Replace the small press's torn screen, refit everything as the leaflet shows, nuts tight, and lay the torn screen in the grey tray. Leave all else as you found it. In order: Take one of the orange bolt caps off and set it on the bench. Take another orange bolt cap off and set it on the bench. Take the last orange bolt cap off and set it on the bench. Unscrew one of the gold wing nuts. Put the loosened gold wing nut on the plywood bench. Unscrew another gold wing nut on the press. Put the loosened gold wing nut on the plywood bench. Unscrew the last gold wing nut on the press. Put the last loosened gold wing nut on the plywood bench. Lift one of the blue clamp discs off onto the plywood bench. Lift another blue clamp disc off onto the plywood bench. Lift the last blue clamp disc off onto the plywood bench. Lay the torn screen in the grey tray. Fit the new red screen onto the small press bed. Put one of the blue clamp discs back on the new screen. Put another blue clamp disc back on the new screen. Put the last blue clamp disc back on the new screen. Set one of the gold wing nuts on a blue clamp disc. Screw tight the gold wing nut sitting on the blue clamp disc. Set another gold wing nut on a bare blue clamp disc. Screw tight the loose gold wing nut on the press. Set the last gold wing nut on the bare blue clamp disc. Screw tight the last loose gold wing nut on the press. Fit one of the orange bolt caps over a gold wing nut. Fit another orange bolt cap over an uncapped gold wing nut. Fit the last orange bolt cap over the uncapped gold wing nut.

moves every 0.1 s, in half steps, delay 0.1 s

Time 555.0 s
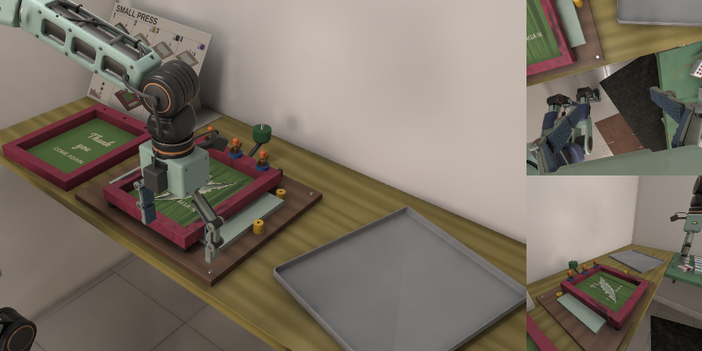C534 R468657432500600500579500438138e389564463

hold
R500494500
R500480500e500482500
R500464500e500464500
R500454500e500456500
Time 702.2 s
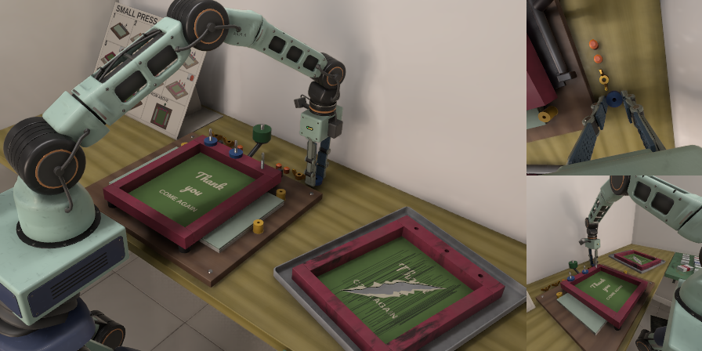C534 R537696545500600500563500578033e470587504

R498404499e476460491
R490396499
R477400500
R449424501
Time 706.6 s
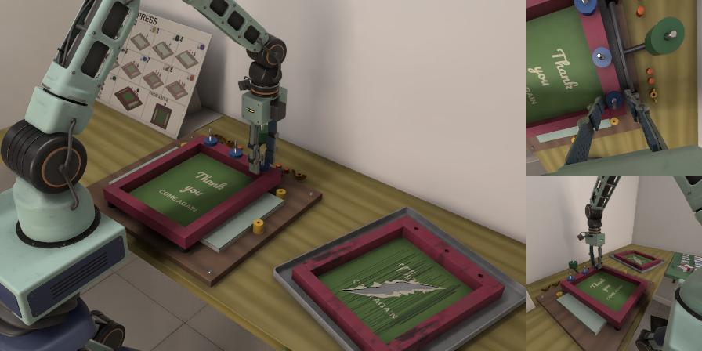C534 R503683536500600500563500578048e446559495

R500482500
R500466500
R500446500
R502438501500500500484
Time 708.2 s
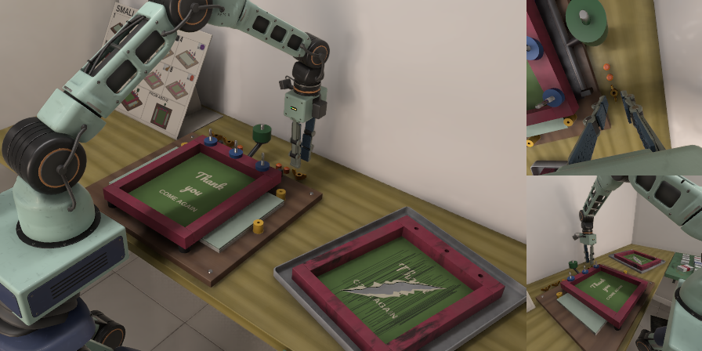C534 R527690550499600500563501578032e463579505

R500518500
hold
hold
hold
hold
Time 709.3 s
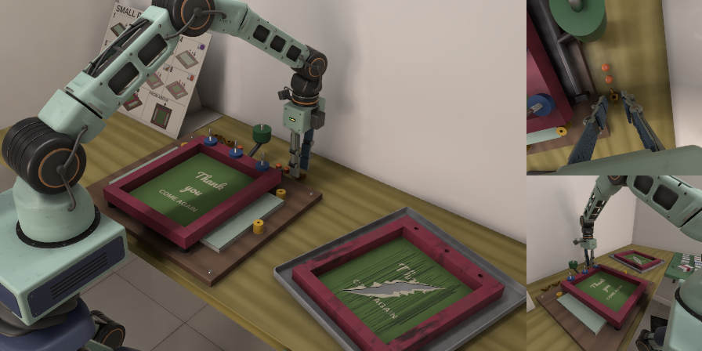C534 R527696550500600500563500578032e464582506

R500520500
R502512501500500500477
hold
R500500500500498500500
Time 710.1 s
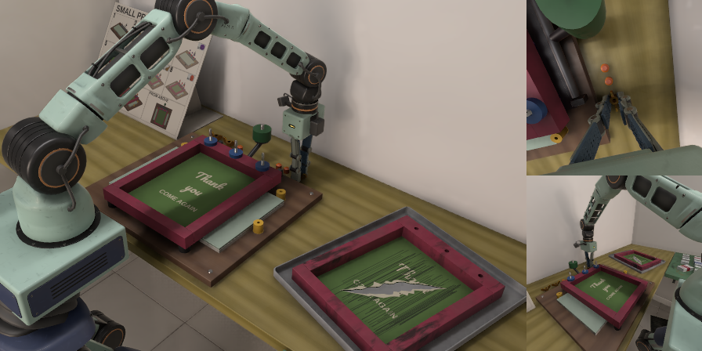C534 R527699550500600500563500578017e465584507

R500478500
R500454500
R498422499
R498398499
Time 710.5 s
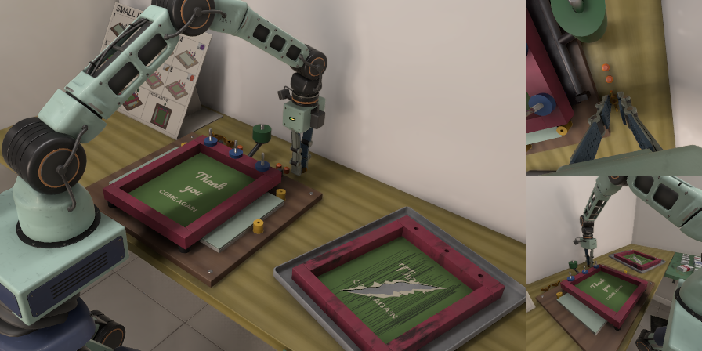C534 R527693550500600500563500578017e464581506

R489390496
R474398491
R441428481
R420458474
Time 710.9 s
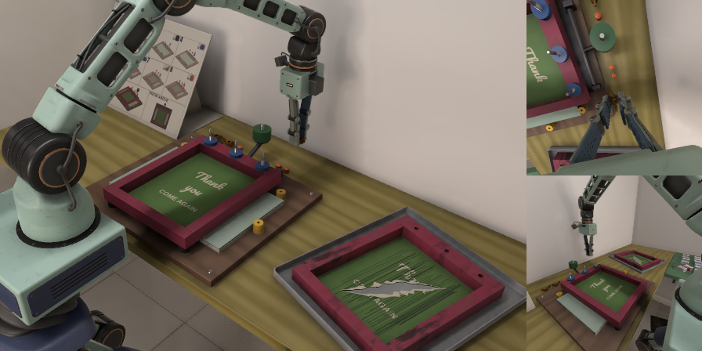C534 R523670549501600501563499578017e457570501

R428482476
R451496482
R476504491
hold
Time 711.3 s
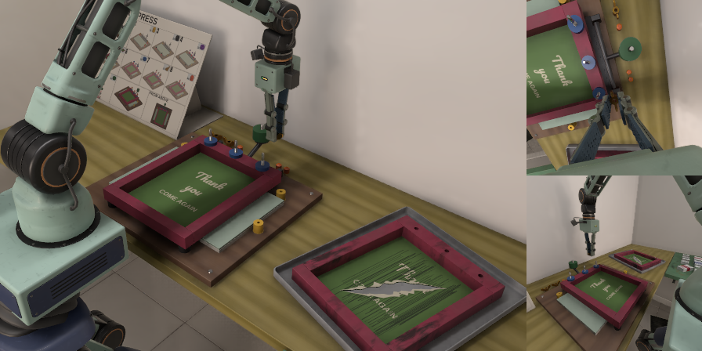C534 R509667544501600500563499578017e447559495

hold
hold
hold
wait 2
R487500483
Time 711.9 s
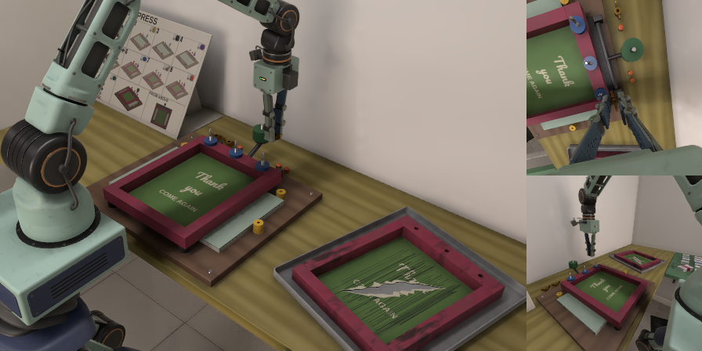C534 R509667544500600500563500578017e447559495

R474502467e476478485
R471508462
R475518470
R486522480
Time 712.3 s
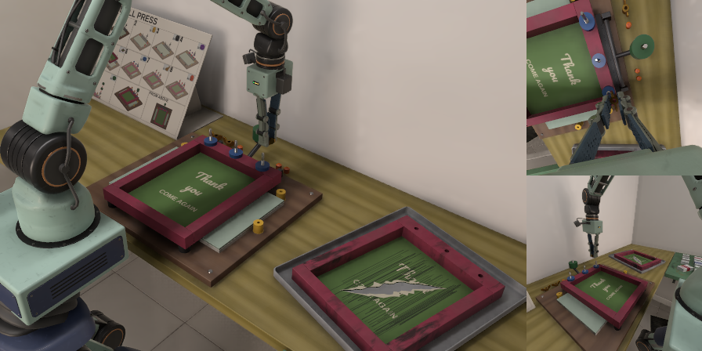C534 R505668538500600501563499578017e443556492

R496516494
R500520500
R502522501
R500514500
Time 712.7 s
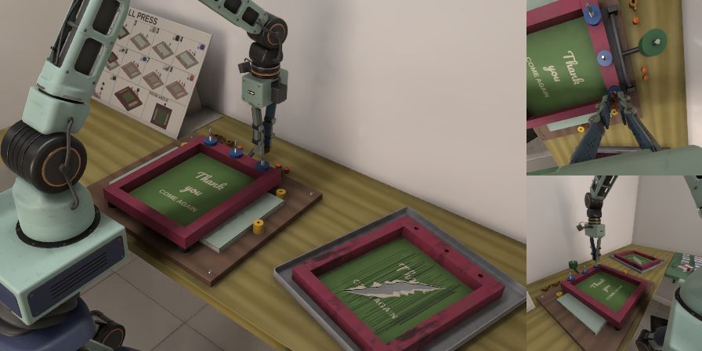C534 R503672536500600500563500578017e443555492

hold
hold
hold
R500516500
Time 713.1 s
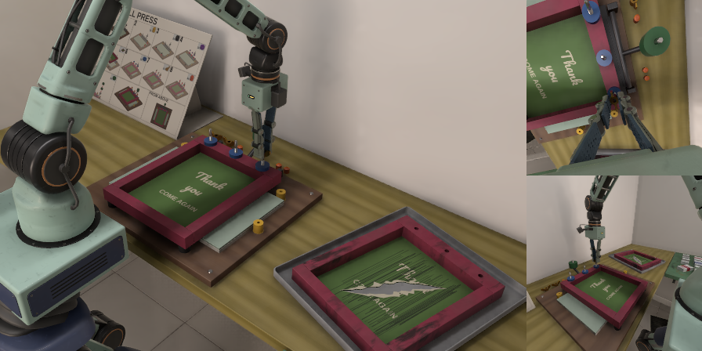C534 R503674536500600500563500578017e444556492

R500532500
R502530501
R500516500
hold
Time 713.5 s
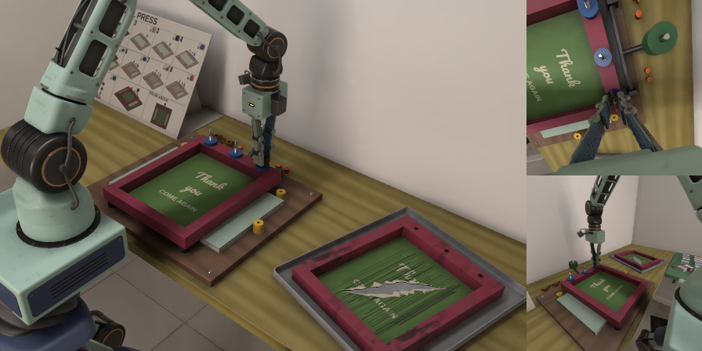C534 R503679536500600500563500578017e445558494

hold
hold
R500500500500500500514
hold
hold
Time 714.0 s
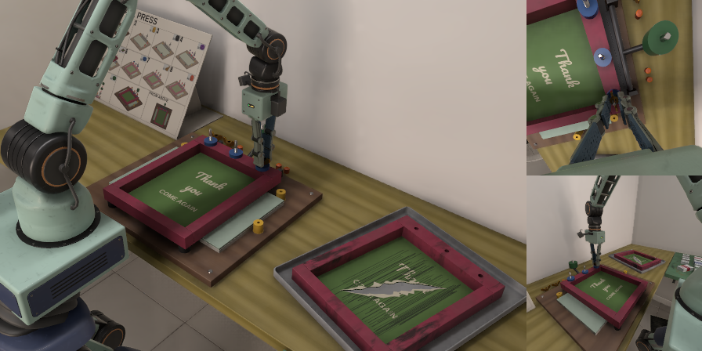C534 R503680536500600500563500578026e445558494

hold
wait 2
R500490500
R500472500
R501460503
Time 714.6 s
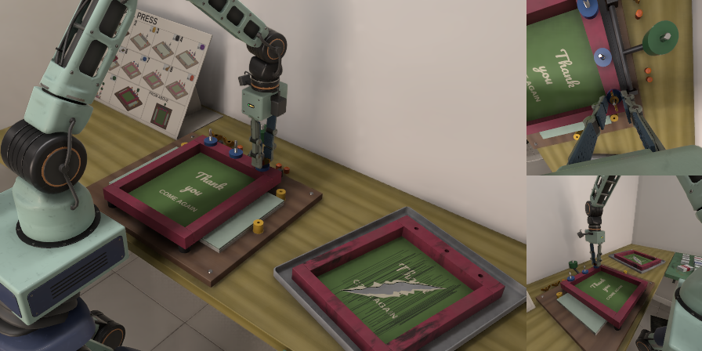C534 R503679536500600500563500578031e445558494

R502464505
R511478510500500500469
R522490521
R524502523
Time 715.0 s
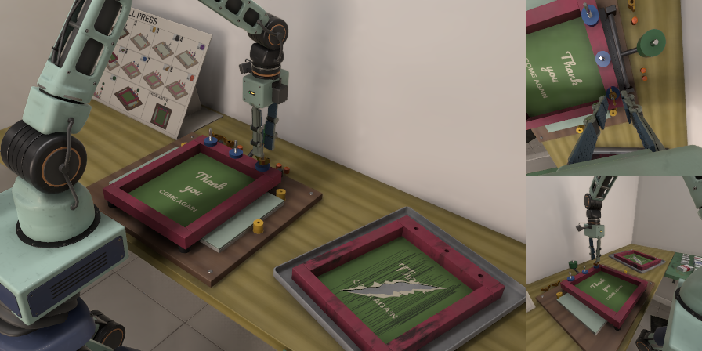C534 R504672537500600500563500578028e444556492

R514508515
R506518506
R503530503
R502536501
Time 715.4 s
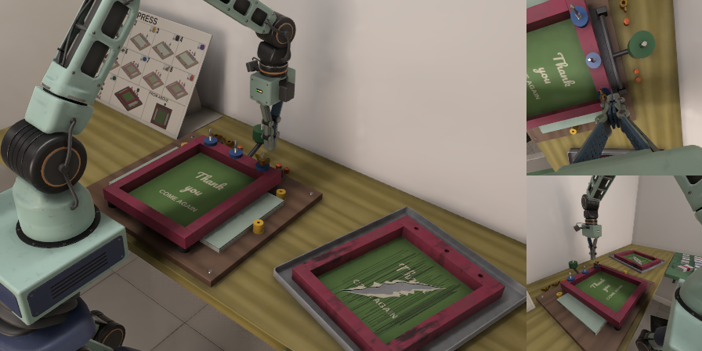C534 R507673541500600500563500578000e447559495

R500528500
R498514499
R498506499
hold
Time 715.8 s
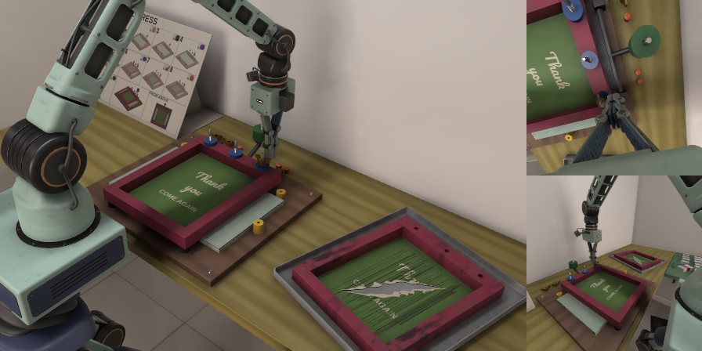C534 R507679541500600500563500578000e449561496

hold
R513500481
R522500463
R506500453
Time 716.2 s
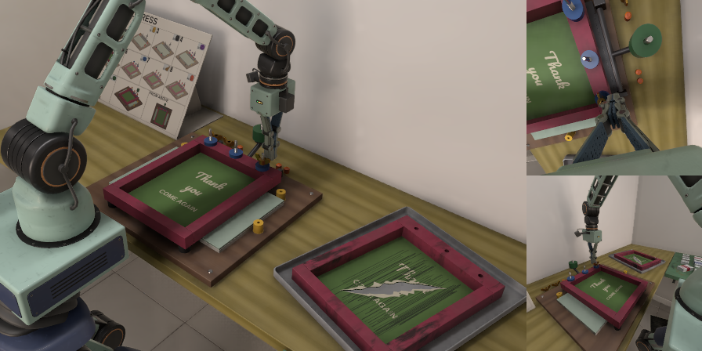C534 R508679540500600500563500578000e449561496

R479500457
R460500462
R457500472
R454500498
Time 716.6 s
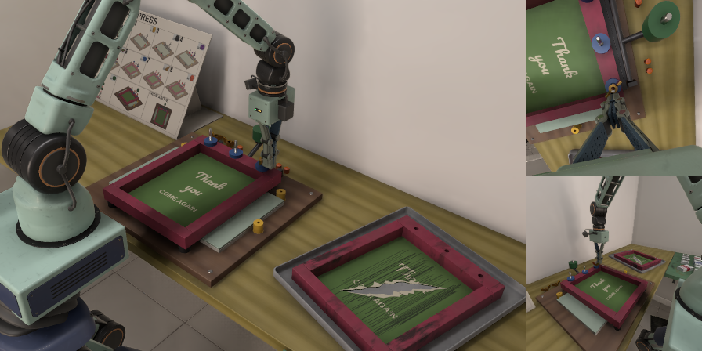C534 R506680530500600501563499578000e447557491

R456500522e473494511
R464500540
R477500547
R504500548
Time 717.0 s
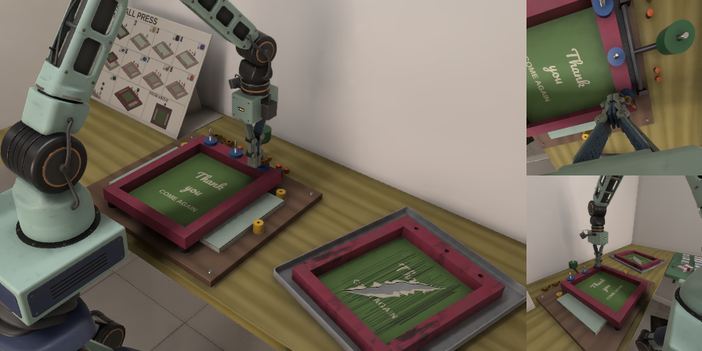C534 R497680533501600500563499578000e441555491

R526500547
R541502534
R546502519
R547500493
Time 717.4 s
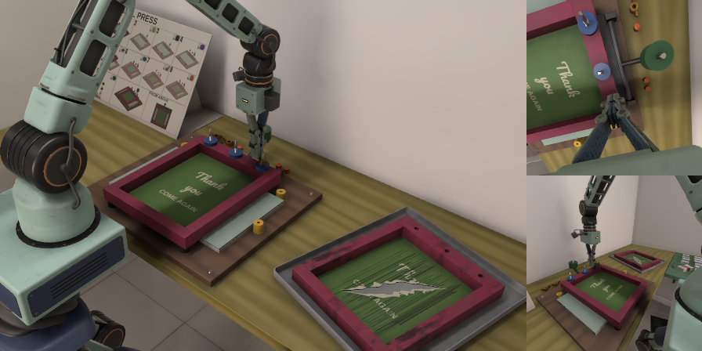C534 R501680542500600500563500578000e445559497

R544500471
R533500456
R511500451
R488500451
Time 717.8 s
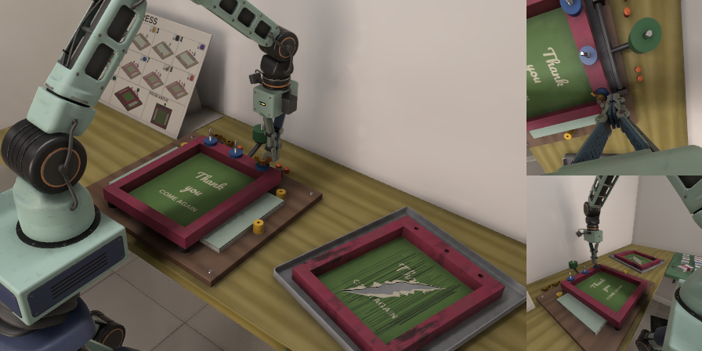C534 R509680538500600500563500578000e450561496

R471500458
R457500472
R452500491
R452500515
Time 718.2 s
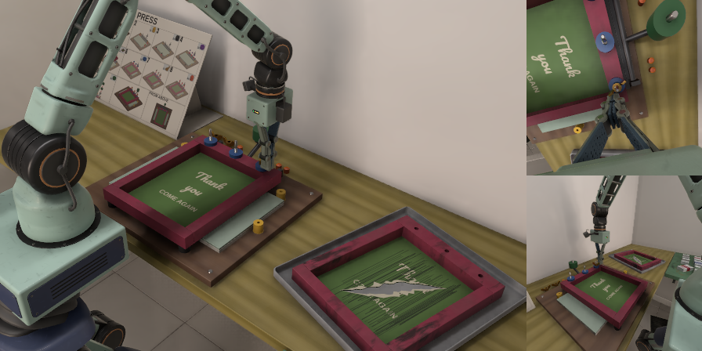C534 R504680529500600501563499578000e446556490

R457500531
R476500544
R500500549
R519502549
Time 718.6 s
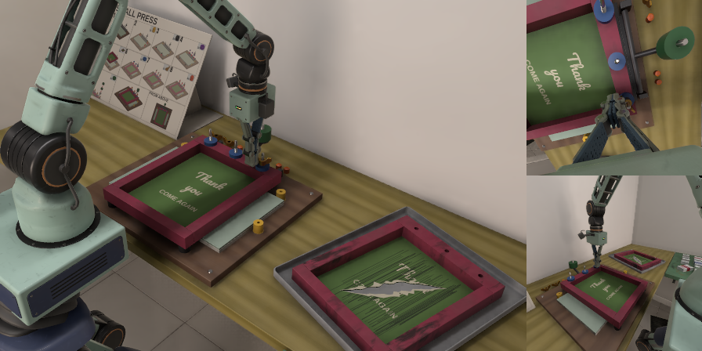C534 R496680535501600500563499578000e442555492

R532502541
R543500522
R549500499
R549500477e519510500
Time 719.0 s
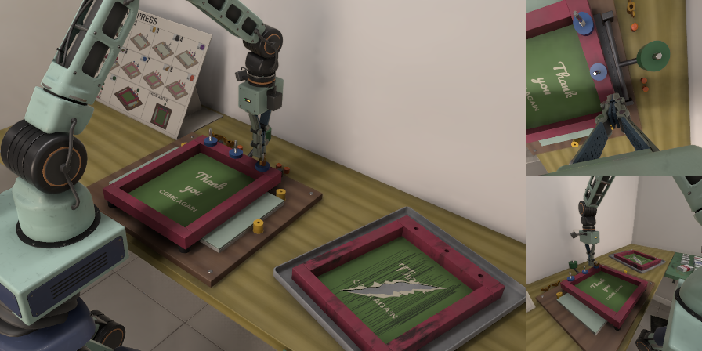C534 R502680543500600500563500578000e446560497

R543500464
R516500455
R492500450
R474500453
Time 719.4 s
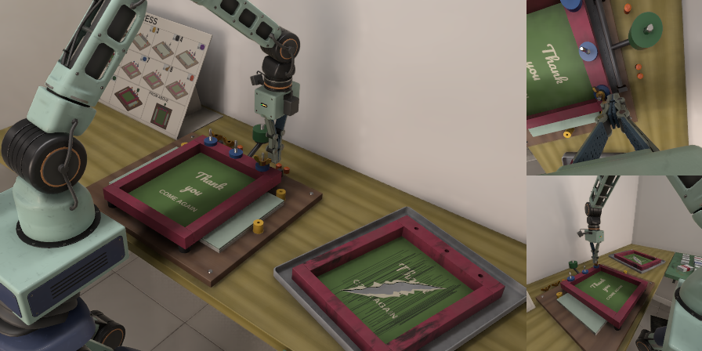C534 R510680535500600500563500578000e449560494

R463500461
R455500484
R452500510
R452502532
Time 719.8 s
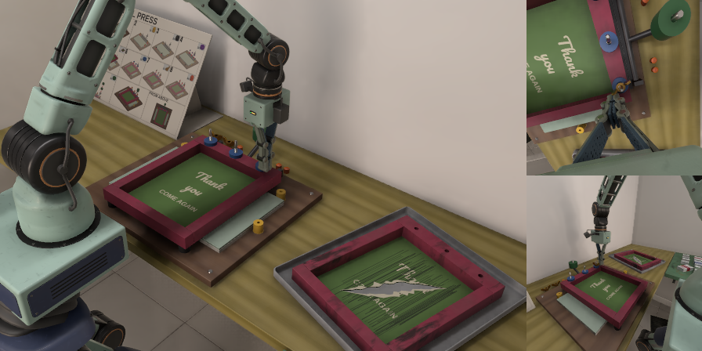C534 R503680529501600501563499578000e445556490

R462500542
R491500543
R517500542
R520502526
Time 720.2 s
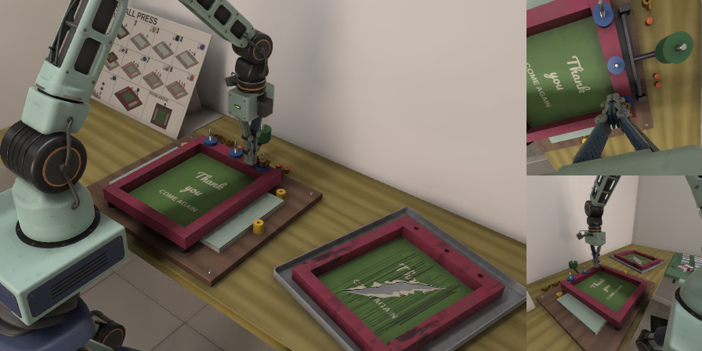C534 R496680536500600500563500578000e442556493

hold
hold
hold
R500500500
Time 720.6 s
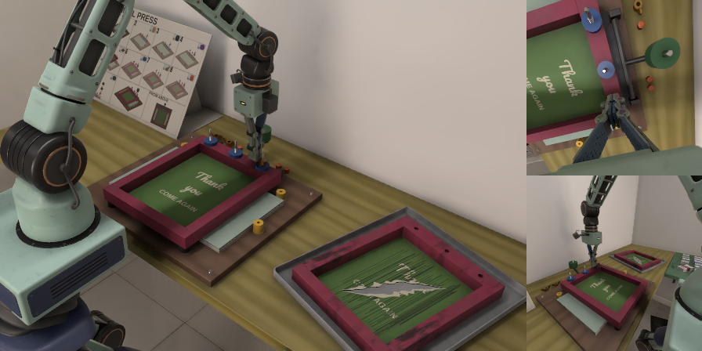C534 R498680540500600500563500578000e444558495

hold
hold
R514500515
R528500527
R540500514
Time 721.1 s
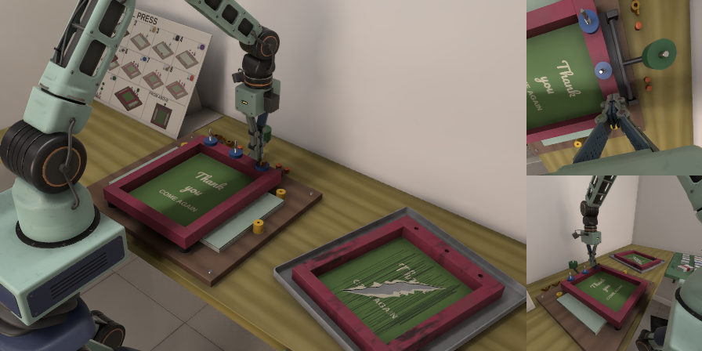C534 R500680542500600500563500578000e444558496

R544500490
R540500472
R536500466
R519500471
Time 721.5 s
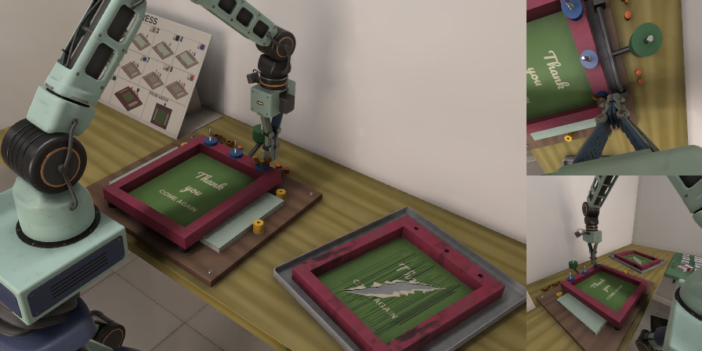C534 R509680540500600500563500578000e449561496

R505498480
R500488494
R503476503
R501464504
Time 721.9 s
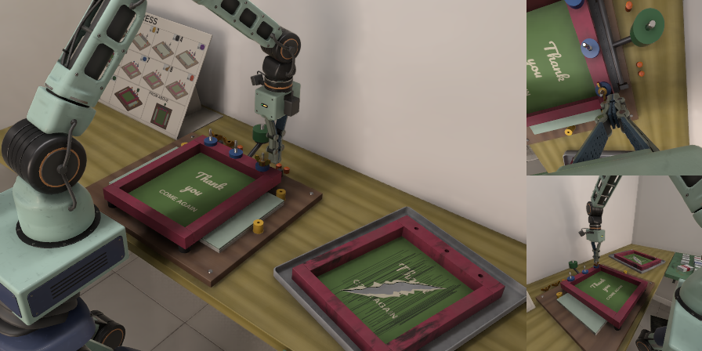C534 R510678536500600500563500578000e450561494

R491460501500500500531
R469472497
R451488495
R463496497
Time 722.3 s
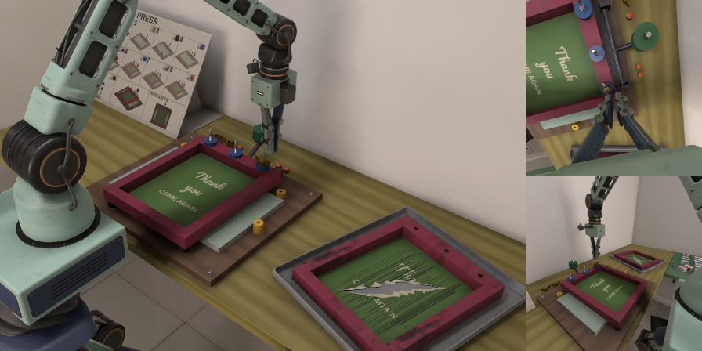C534 R506672536500600501563499578013e446557491

hold
R500502500
hold
hold
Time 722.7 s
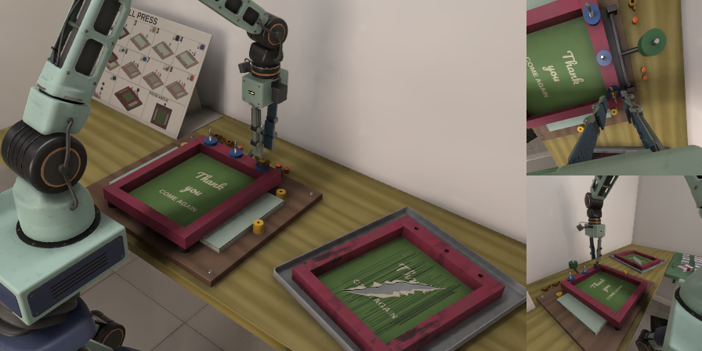C534 R503672536500600500563499578031e443555490

hold
R500506500500506500500
R500514500500514500500e497506514
R499524502500522500500
R499532502498528499500
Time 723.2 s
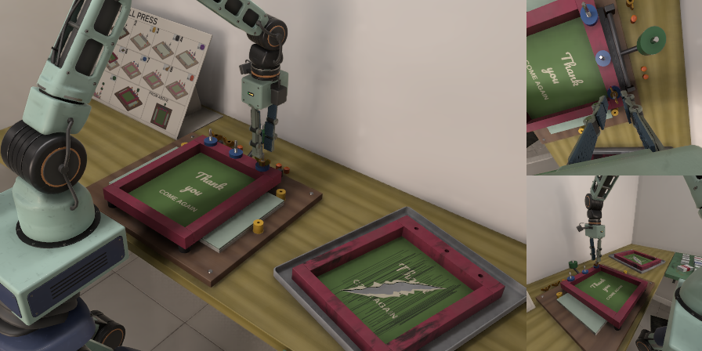C534 R503673536500600500566499575031e443556491

R500530500500528500500
R500524500500522500500
R501514498
R500508500500502500478
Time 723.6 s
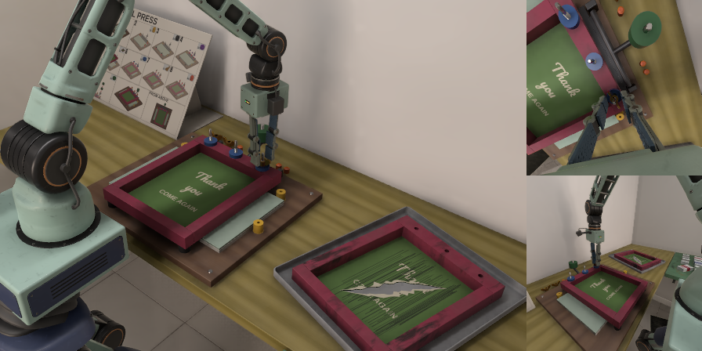C534 R503679536500600500580500561031e444558495

hold
R500502500500498500500
hold
hold
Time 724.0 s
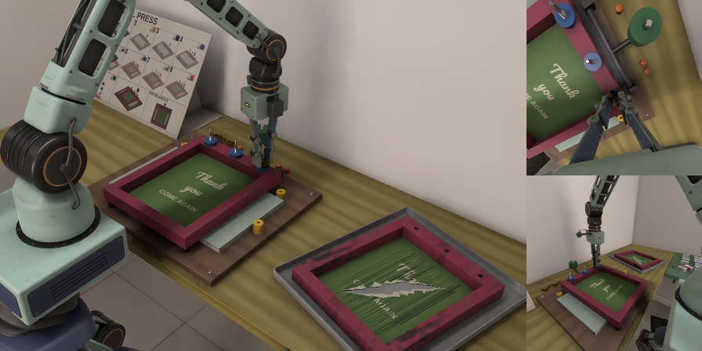C534 R503680536500600500580500560018e444558495

hold
R500500500500506500500
R500500500500534500500
R500500500500564500500
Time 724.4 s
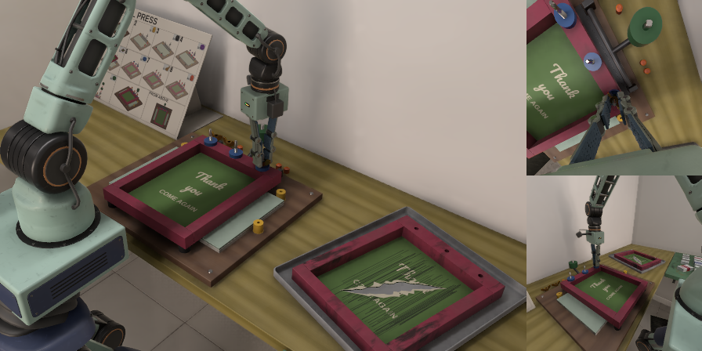C534 R503680536500600500581500559017e444558495

R500500500500578500500
R499500502500582500500
R499500502500582500500
R499500502502580501500
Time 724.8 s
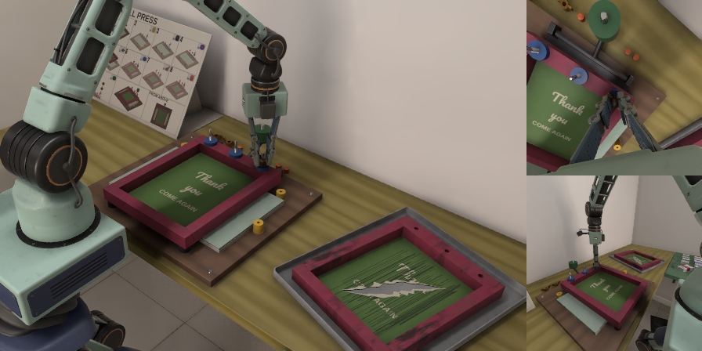C534 R503680536500600500600500509017e442559499

R499500502502580501500e484506522
R499500502500582500500
R499500502500582500500
R499500502500576500500
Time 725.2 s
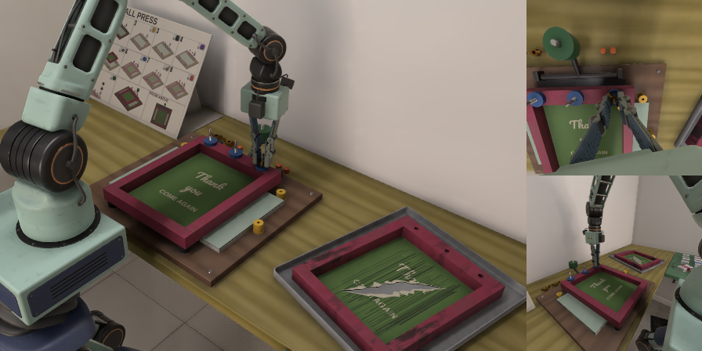C534 R503680536500600500587500450017e439560503

R499500502500548500500
hold
hold
hold
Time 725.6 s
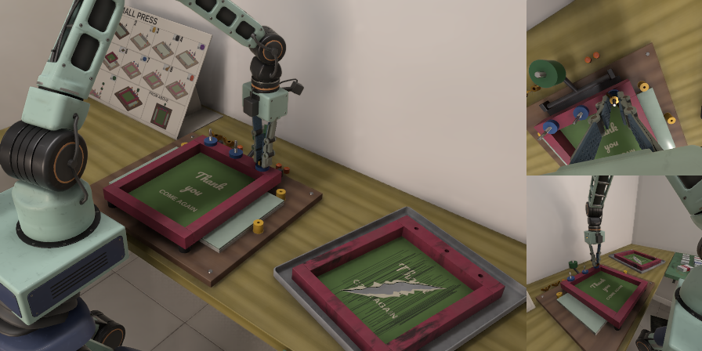C534 R503680536500600500564500423017e437561505

R497500501502536501500
R497500501502570501500
R497500501500582500500
R497500501499578502500
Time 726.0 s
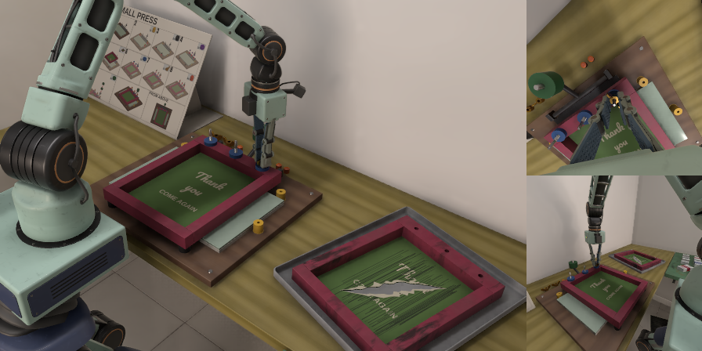C534 R503680536500600500544500410017e436562507

R499500502499552502500e489510517
R499500502500524500500
hold
hold
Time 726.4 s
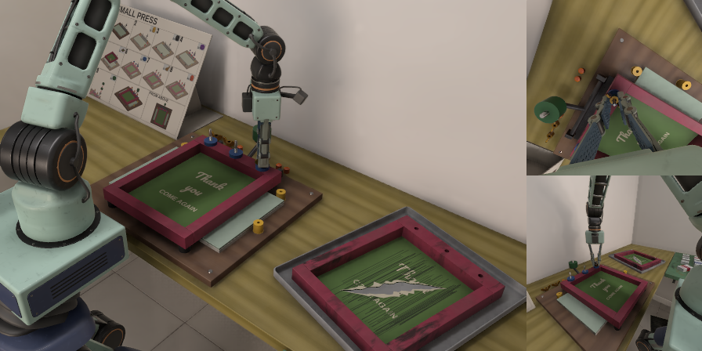C534 R503680536500600500512500401017e433563509

R499500502502510501514
hold
hold
R498500499500504500500
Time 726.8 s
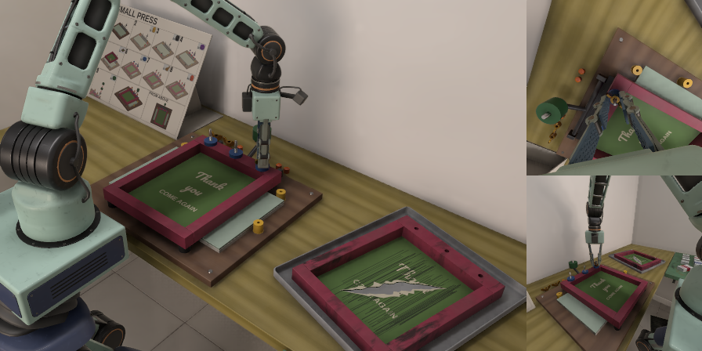C534 R503680536500600500508500400030e434563509

R501498498
R501486498
R500474500
R500456500
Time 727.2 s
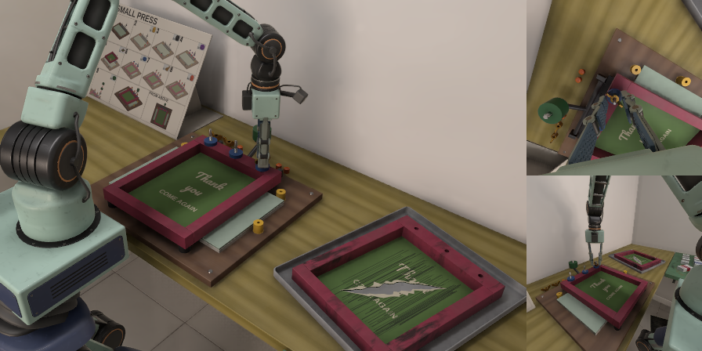C534 R503678536500600500507500400032e433563509

R499448502
R493458514499494502500
R487472529498482499500
R485486537498458499500
